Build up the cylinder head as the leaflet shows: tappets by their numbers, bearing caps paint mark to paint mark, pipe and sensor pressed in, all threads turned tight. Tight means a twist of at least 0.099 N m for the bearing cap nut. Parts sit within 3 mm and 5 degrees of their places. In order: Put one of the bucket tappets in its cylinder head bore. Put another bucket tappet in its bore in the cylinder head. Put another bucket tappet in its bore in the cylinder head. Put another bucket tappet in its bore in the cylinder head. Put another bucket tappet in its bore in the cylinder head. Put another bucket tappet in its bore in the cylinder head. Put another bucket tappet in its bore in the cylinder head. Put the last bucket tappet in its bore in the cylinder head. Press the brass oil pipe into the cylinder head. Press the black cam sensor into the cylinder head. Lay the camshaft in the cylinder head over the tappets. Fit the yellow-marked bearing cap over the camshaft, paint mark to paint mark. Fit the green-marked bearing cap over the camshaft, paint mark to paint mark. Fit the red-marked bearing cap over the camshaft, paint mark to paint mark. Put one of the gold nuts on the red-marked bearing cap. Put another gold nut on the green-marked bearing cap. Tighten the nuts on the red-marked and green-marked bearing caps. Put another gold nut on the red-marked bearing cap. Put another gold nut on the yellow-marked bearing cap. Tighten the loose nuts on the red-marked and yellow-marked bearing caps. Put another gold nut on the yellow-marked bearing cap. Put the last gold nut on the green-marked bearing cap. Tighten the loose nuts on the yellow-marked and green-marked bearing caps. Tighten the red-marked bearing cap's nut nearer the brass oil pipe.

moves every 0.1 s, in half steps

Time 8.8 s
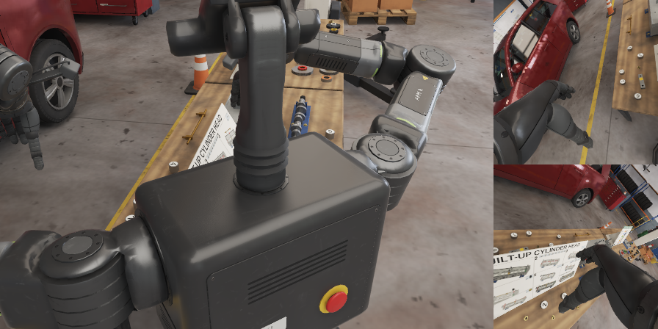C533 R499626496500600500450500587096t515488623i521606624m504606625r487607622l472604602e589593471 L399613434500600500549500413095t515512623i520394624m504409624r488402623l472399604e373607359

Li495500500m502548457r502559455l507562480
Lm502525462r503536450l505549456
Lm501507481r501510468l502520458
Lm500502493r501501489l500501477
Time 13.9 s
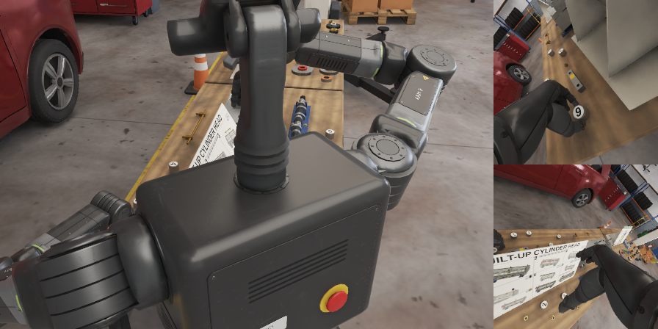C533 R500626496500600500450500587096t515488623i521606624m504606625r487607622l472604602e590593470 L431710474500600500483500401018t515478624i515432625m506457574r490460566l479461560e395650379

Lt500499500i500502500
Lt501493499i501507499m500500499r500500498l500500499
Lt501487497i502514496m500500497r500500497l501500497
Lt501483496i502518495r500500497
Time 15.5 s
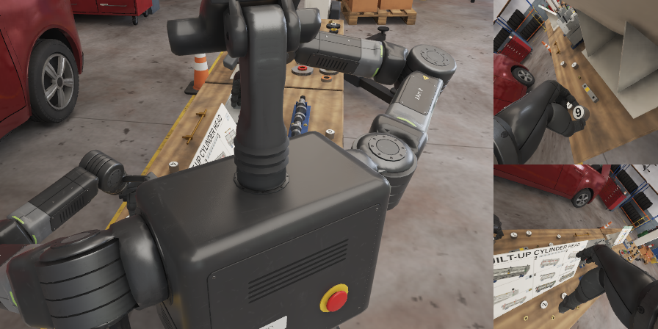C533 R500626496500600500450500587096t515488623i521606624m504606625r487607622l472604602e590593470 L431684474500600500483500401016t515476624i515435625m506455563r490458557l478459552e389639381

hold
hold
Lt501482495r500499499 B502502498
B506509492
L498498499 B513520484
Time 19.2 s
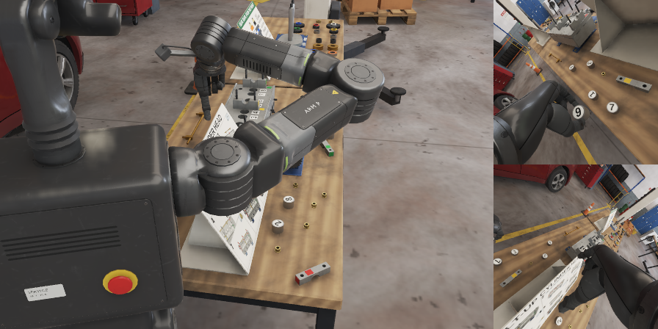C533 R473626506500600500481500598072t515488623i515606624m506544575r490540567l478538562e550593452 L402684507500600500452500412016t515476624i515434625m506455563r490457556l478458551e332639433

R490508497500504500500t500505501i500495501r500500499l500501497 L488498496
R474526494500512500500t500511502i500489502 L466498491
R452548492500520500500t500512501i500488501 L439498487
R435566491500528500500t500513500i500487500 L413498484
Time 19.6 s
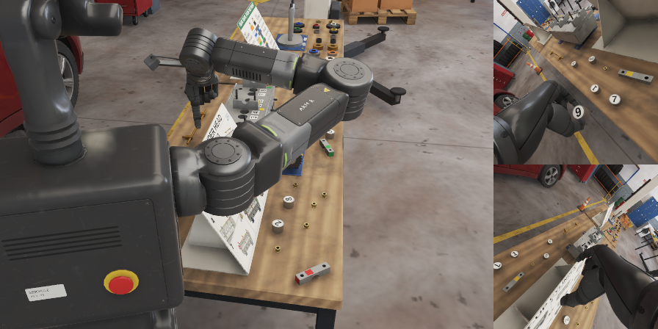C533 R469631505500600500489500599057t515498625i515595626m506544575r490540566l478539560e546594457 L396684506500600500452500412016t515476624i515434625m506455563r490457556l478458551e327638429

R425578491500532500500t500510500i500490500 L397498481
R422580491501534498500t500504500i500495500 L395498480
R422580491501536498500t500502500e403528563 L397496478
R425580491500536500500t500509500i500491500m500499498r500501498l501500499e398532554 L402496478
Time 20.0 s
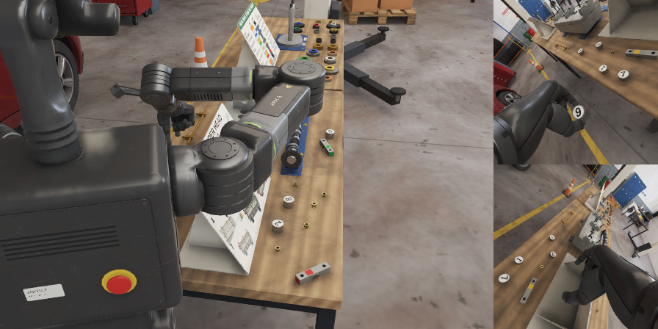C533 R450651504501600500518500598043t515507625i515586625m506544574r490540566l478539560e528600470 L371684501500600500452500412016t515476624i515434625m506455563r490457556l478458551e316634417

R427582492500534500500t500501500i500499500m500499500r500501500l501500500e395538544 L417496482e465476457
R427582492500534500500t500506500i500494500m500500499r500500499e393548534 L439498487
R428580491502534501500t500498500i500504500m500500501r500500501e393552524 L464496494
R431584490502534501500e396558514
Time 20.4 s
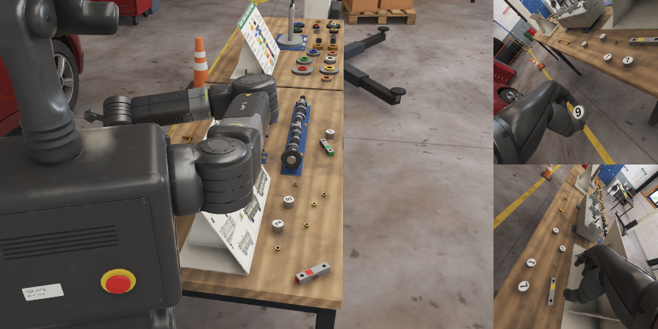C533 R434669502500600500542500591037t515511625i515582626m506543574r490540566l479539559e504609478 L359684499501600500452500412016t515476624i515434625m506455563r490457556l478458551e310630410

R434586493502534501500e397562504
R435586494502534501500e400560494
R439590492500532500500 L503496497
R447590493500530500500
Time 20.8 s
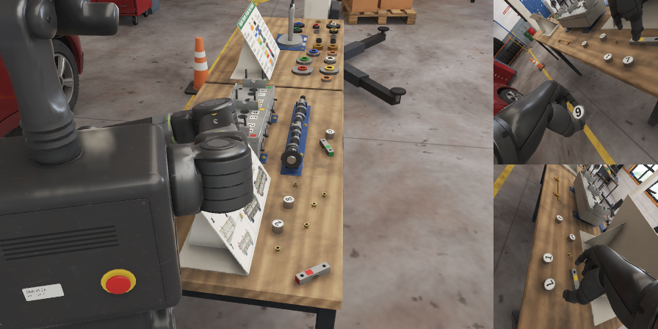C533 R420689501501600500563500578040t515509625i515585626m506543574r490540566l479539560e483623477 L359684499500600500452500412016t515476624i515434625m506455563r490457556l478458551e310630410

R461582494502526501500
R480562496502518501500
R494536498502510501500
R500514497
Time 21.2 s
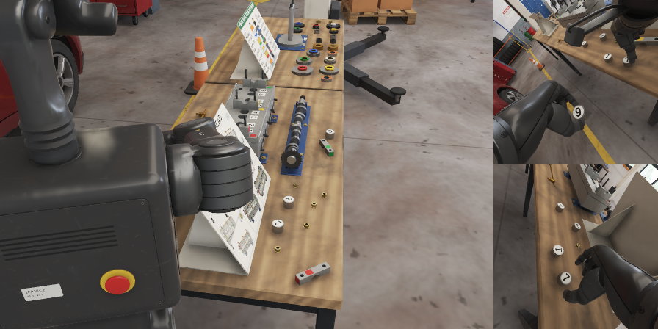C533 R415701500501600500572500569040t515509625i515585626m506543574r490540566l479539560e472632472 L359684499500600500452500412016t515476624i515434625m506455563r490457556l478458551e310630410

hold
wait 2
R503498500
hold
R504498501 L504498498
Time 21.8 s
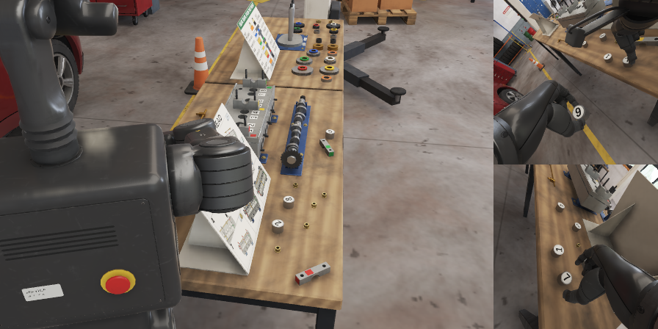C533 R415701501500600500572500570040t515509625i515585626m506543574r490540566l479539560e472632472 L359684499500600500452500412016t515476624i515434625m506455563r490457556l478458551e310630410

R504498501
hold
hold
hold
R504508498t500504500i500496500 L503480500
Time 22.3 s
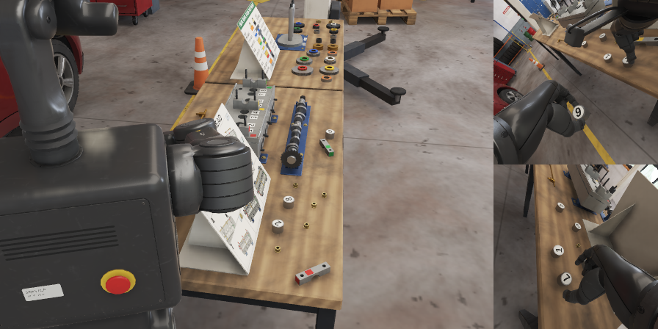C533 R415701501500600500572500570040t515509625i515585626m506543574r490540566l479539560e472632472 L359684499500600500452500412016t515476624i515434625m506455563r490457556l478458551e310631410

R507518498e498504499 L503462500
R507522498t500504500i500496500 L504444498
R504522498t500503500i500495500 L503438497
R504522498499500502500t500503500i500495500 L501444498
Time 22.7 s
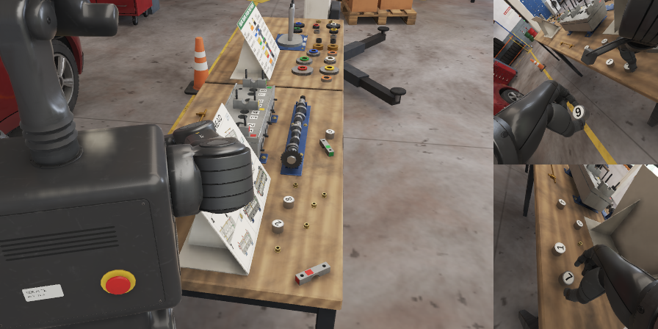C533 R416706501500600500572500570033t515514625i515580626m506543574r490540566l479539560e472634471 L359674499500600500452500412016t515476624i515434625m506455563r490457556l478458551e309627410

R503520500t500503500i500495500 L503462500
R501518498t500504500i500495500 L504480498
R501514498t500504500i500495500
R503506500t500505500i500494500 L501496498
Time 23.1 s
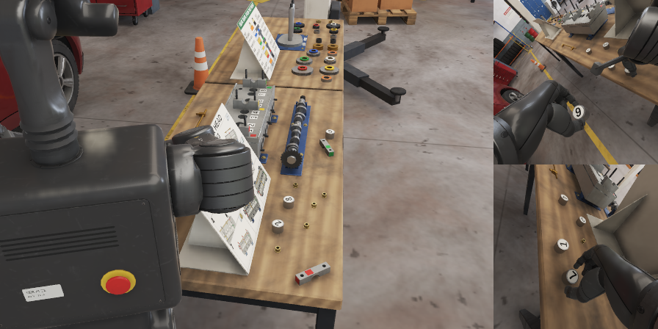C533 R416710501500600499572500569027t515517625i515574626m506543574r490540566l479539560e472636470 L359669499500600500452500412016t515476624i515434625m506455563r490457556l478458551e309626410

Rt500505500i500495500
Rt500505500i500494500
Rt500505500i500494500
Rt500505500i500499500
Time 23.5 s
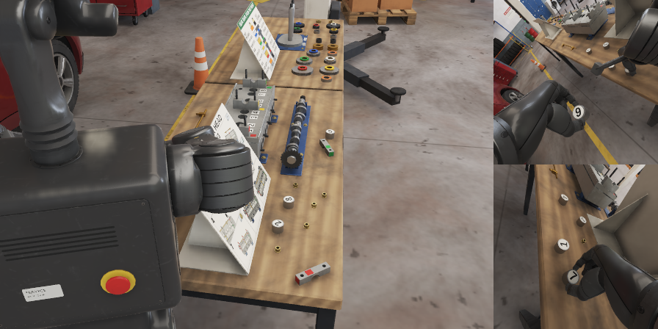C533 R416710501500600500572500569018t515523625i515567626m506543574r490540566l479539560e472637470 L359669499500600500452500412016t515476624i515434625m506455563r490457556l478458551e309626410

Rt500505499i500495499r500500499
Rt500511497i501488496m500500497r500500497l500500498
Rt501517495i502482494
Rt501517495i502482494m500500497r500500497l501500497
Rt502519495i503483495m500500497r500500497
R503494497m500500497r500500497l501501498
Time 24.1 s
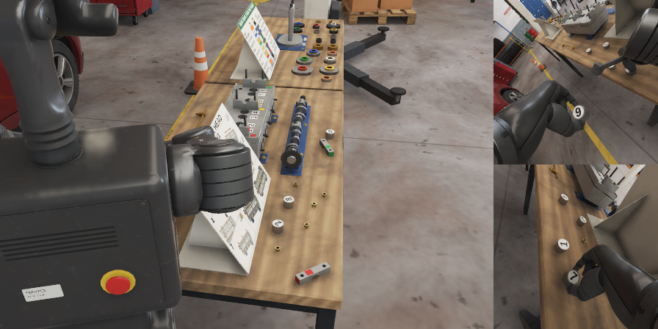C533 R416710501500600500572500569016t515524624i515566625m507543571r490540562l479539556e472637470 L359669499500600500452500412016t515476624i515434625m506455563r490457556l478458551e309626411

R503486497m500500497r500500497l500500498
R501468498m500500497r500500497l500500498
R502446501
R503422500500498500500t501518496m500500497r500501497l500501498e511458519
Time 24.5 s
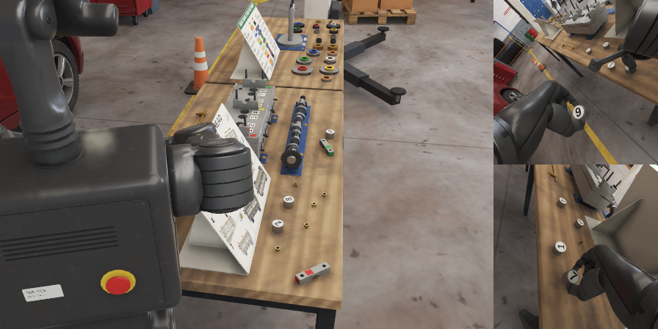C533 R416706501500600500572500570016t515524624i516566625m507544567r490540559l479540554e473634472 L359669499500600500452500412016t515476624i515434625m506455563r490457556l478458551e309626411

R503402500e514446521
R504392498500498500500m500500497l500501498e512444520
R506390499500498500500e511434519
R508392499500496500500t502518495m500501498r499501499l500501499e509406520
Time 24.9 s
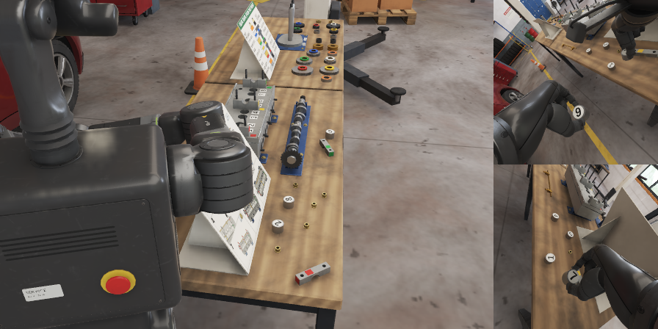C533 R417683501499600500571500571016t515524624i516566625m507544564r490541557l479541552e476622476 L359669499501600500452500412016t515476624i515434625m506455563r490457556l478458551e309626410

R510390500e507386516
R514392501498498499500e507380508
R517390501498496499500m500501500r500502499e511380499
R522394502e519394492
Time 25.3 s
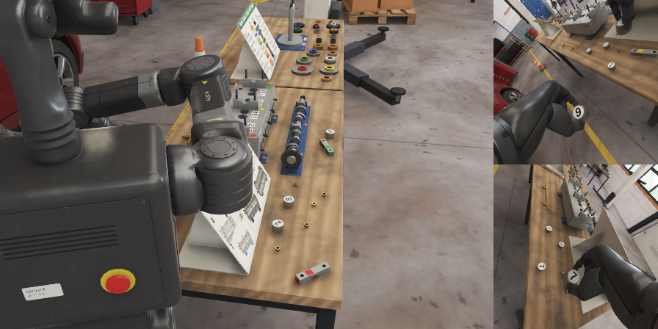C533 R419660501500600500569500573016t515525624i516566625m507545563r490542556l478542551e479596478 L359669499501600500452500412016t515476624i515434625m506455563r490457556l478458551e309625410

R529396503500496500500e524402486
R536400503500496500500e532412482
R539406506500496500500e539430483
R537430505e536458488
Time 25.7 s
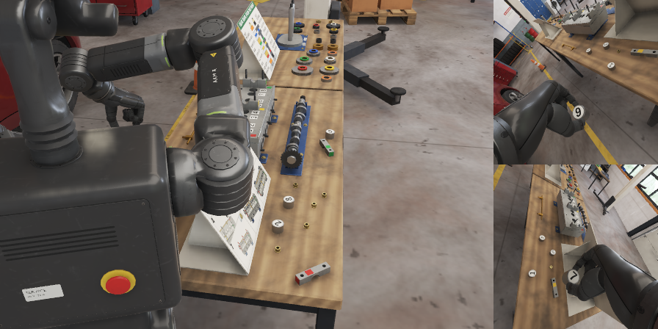C533 R426639503500600500567500575016t515525624i516566625m507545563r490543556l478542551e486578475 L359669499500600500452500412016t515476624i515434625m506455563r490457556l478458551e309626410

R530454504498498499500e527468489
R519478502e513480493
hold
hold
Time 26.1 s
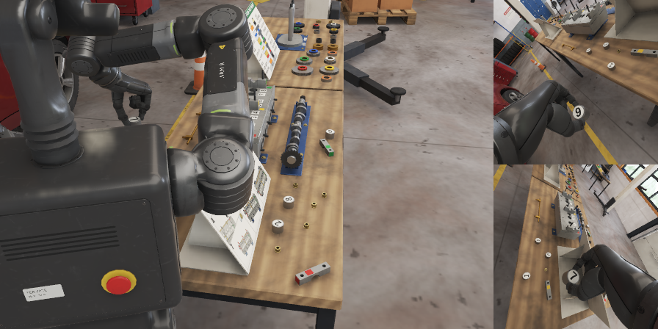C533 R430633503500600499566500575016t515525624i516566625m507545563r490543556l478542551e490573473 L359669499500600500452500412016t515476624i515434625m506455563r490457556l478458551e309626410

hold
hold
R504496498 B498498501
Rt503518496 B494494504
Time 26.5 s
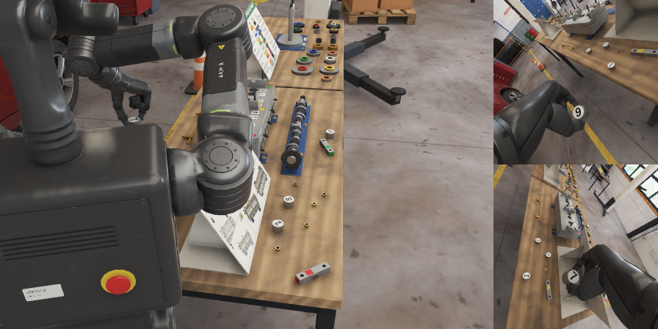C533 R429633503500600499566500575016t515525624i516566625m507545563r490543556l478542551e490573473 L359670499501600500452500412016t515476624i515434625m506455563r490457556l478458551e309626410

B490489507
B486485509
B482481511
B477477514
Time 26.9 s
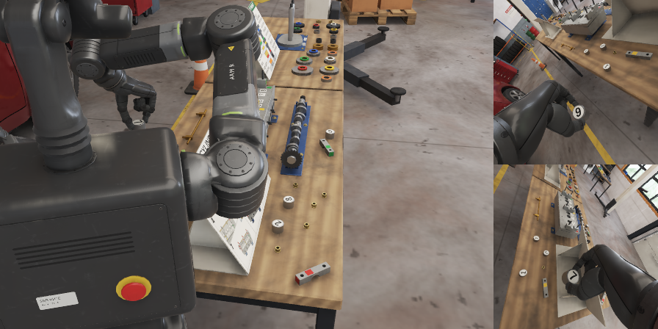C533 R434633498500600499564500577016t516525625i516566625m507545563r490543556l478542551e496573470 L363669492500600500454500411016t515476624i515434625m506455563r490457556l478458551e316625402

B474473516
B471469518
B468465520
B464462523
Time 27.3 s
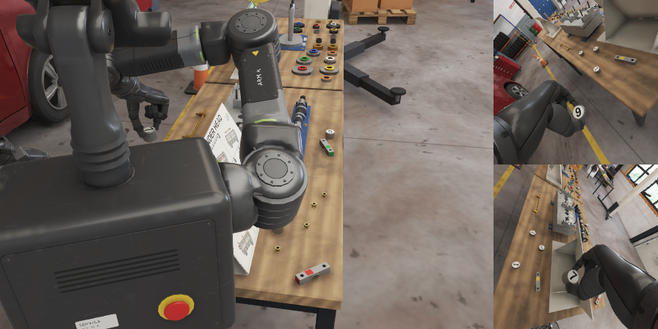C533 R443633488500600499560500580016t516525625i516566625m507545563r490543556l478542551e506573464 L373670479501600500459500409016t515476624i515434625m506455563r490457556l478458551e330626386

R504498498502500501500 B461459525
B459457526
B457454527
B455451528
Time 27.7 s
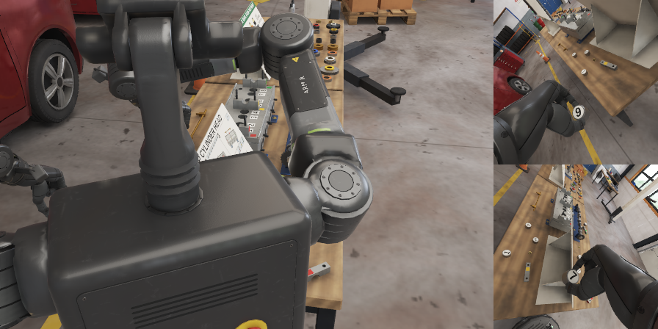C533 R457633475500600500553500585016t516525625i516566625m507545563r490543556l478542551e522573455 L388669459501600500467500406016t515476624i515434625m506455563r490457556l478458551e353626364

R506498499 B454450529
B453448531
B452447531
B451446531
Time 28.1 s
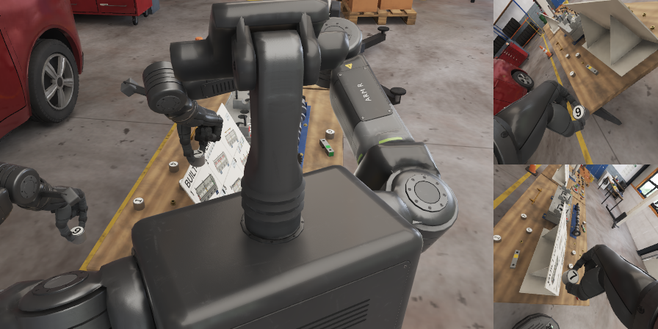C533 R475633461500600500545500589016t516525625i516566625m507545563r490543556l478542551e541573447 L408669439500600500475500403016t515476624i515434625m506455563r490457556l478458551e381626341

B450447531
B450447532
B451447532
B452448531
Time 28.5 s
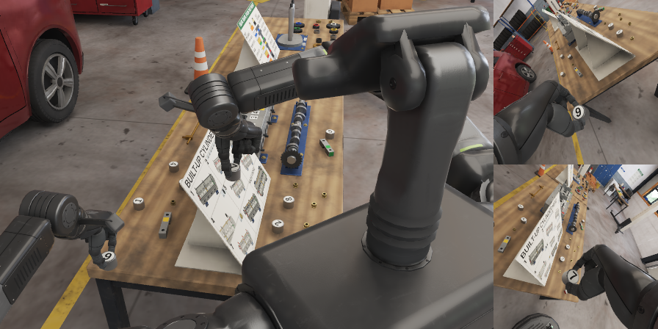C533 R495633447500600500536500593016t516525625i516566625m507545563r490543556l478542551e562573441 L430669419500600500485500401016t515476624i515434625m506455563r490457556l478458551e413626319

B453448530
B455450529
B456453528
B458455526
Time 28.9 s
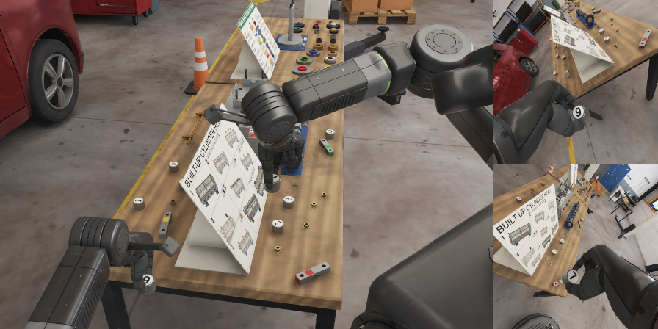C533 R515633438500600500528500596016t516525625i516566625m507545563r490543556l478542551e582574436 L453669404500600500494500400016t515476624i515434625m506455563r490457556l478458551e445626302

B460457525
B463460524
B466464522
B469468519
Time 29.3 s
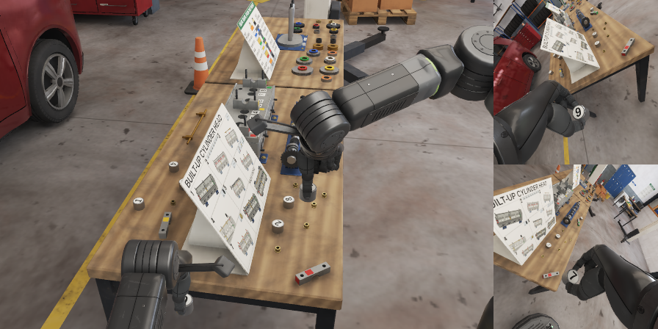C533 R529633431500600500521500598016t516525625i516566625m507545563r490543556l478542551e598574434 L470669393500600500500500400016t515476624i515434625m506455563r490457556l478458551e471626290

B472471517
B476474515
B480478513
B484483511
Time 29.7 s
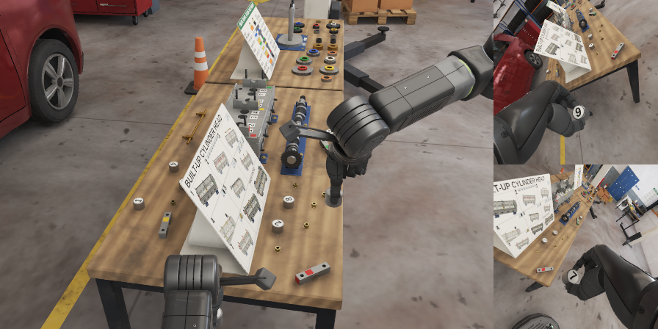C533 R542633427500600500516500599016t516525625i516566625m507545563r490543556l478542551e609574434 L485669386500600500506500400016t515476624i515434625m506455563r490457556l478458551e489626284

B487487508
B491491505
B496496502
B500498501
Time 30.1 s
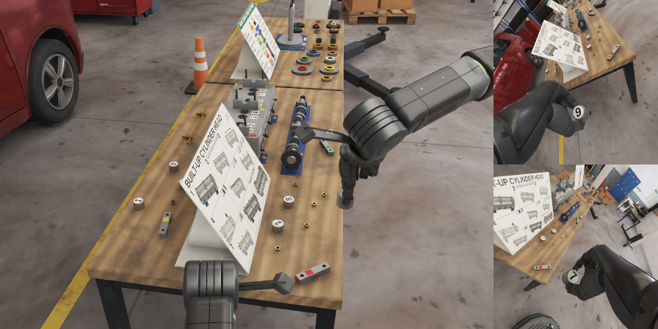C533 R547633425500600500514500599016t516525625i516566625m507545563r490543556l478542551e613573433 L490669383500600500508500400016t515476624i515434625m506455563r490457556l478458551e496626282

B502497501
L502498501 B503493502
B504489504
B506484505
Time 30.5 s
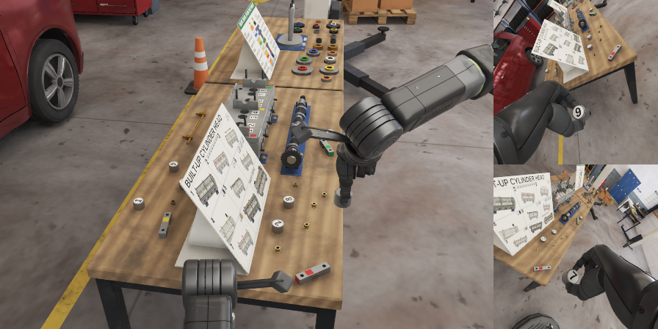C533 R546633427500600500514500599016t516525625i516566625m507545563r490543556l478542551e614574436 L490670385501600500508500400016t515476624i515434625m506455563r490457556l478458551e497626284

B508481506
B509478507
B510474508
B512470510
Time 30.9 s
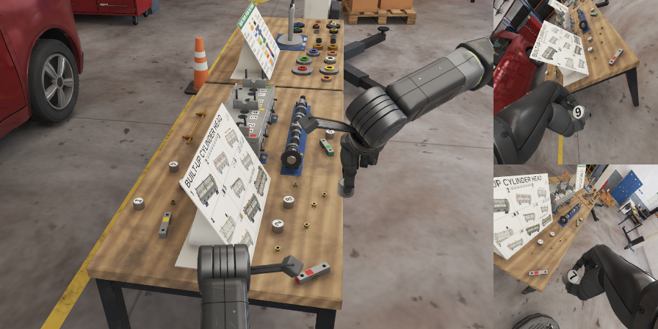C533 R549633436500600500512500599016t516525625i516566625m507545563r490543556l478542551e616573446 L493669392500600500510500401016t515476624i515434625m506455563r490457556l478458551e503626291

B513467511
B515464512
B516461512
B517458513
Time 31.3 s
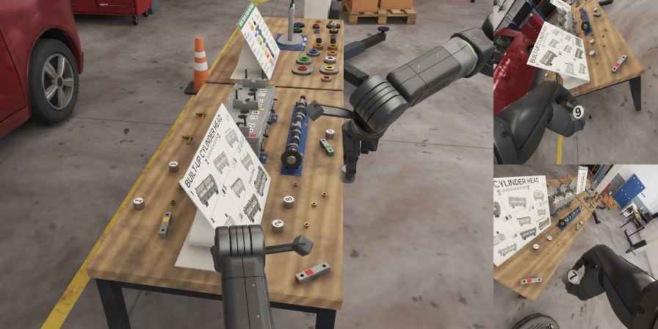C533 R552633448500600500508500600016t516525625i516566625m507545563r490543556l478542551e619573461 L498669403500600500514500401016t515476624i515434625m506455563r490457556l478458551e511626302

B518455514
B520452516
B521450517
B522447517
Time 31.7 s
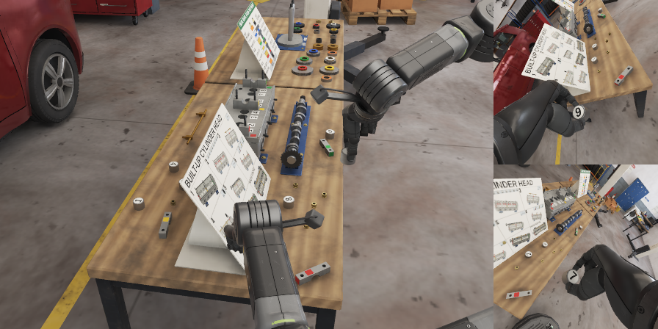C533 R555633463500600500504500600016t516525625i516566625m507545563r490543556l478542551e621573482 L503669416500600500518500402016t515476624i515434625m506455563r490457556l478458551e521626318

B523444518
B524443518
B525440519
B525439520
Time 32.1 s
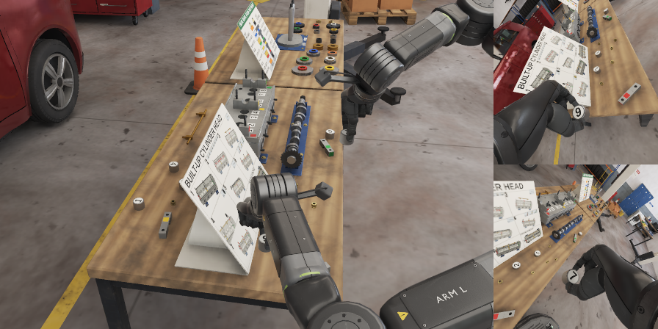C533 R558633488500600500498500600016t516525625i516566625m507545563r490543556l478542551e623573507 L509669437500600500524500403016t515476624i515434625m506455563r490457556l478458551e532626338

B526436521
B527435521
B527434521
B528434521
